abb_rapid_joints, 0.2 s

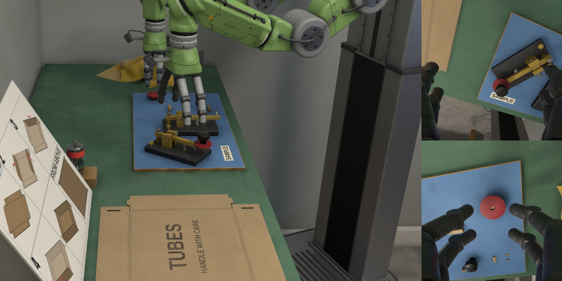R joints 13 -12 61 49 138 122 -117, 493 -291 75, -1 1 -100, -47 -88 0, 43, tips 18 -30 146, 18 30 146, -18 30 147, -18 -29 146. L joints -5 34 9 71 118 151 -147, 607 148 167, 0 0 -100, 0 -100 0, 126, tips 18 74 147, 18 -74 147, -18 -74 147, -18 74 147. Torso joints 802. Base. Camera 1149 1320 705, -42 -80 -43, -89 45 5
T_ROB_R: MoveAbsJ [12.9,-11.6,61.0,48.6,138.2,122.2,-117.2], vmax, fine, tool0;
T_ROB_R: g_MoveTo 43.4;
T_ROB_R: Set_thumb [18.5,-29.7,146.4];
T_ROB_R: Set_index [18.4,29.7,146.4];
T_ROB_R: Set_middle [-18.4,29.9,146.6];
T_ROB_R: Set_ring [-18.4,-29.4,146.2];
T_ROB_L: MoveAbsJ [-5.3,33.5,9.5,70.8,117.7,150.7,-147.0], vmax, fine, tool0;
T_ROB_L: g_MoveTo 126.1;
T_ROB_L: Set_thumb [18.4,74.0,146.6];
T_ROB_L: Set_index [18.4,-74.1,146.5];
T_ROB_L: Set_middle [-18.4,-74.1,146.5];
T_ROB_L: Set_ring [-18.4,74.1,146.5];
Set_torso [801.8];
Set_base [0.0,0.0,0.0];

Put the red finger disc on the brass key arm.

T_ROB_R: MoveAbsJ [13.1,-10.8,57.6,49.0,140.3,117.9,-115.0], vmax, fine, tool0;
T_ROB_R: g_MoveTo 43.5;
T_ROB_R: Set_thumb [18.5,-29.9,146.5];
T_ROB_R: Set_index [18.4,30.0,146.5];
T_ROB_R: Set_middle [-18.4,29.7,146.1];
T_ROB_R: Set_ring [-18.4,-29.8,146.3];
Set_base [-0.1,-0.1,0.0];
